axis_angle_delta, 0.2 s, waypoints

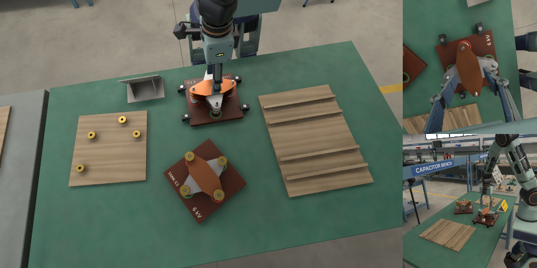R 362 -134 127, 0 0 -100, -100 1 0, 67. Base. Camera 696 -217 602, -33 3 -94, 17 98 -3

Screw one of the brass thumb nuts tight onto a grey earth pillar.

position: 0.0 0.0 1.7; rotation: 0.24 0.96 -0.13 0.1
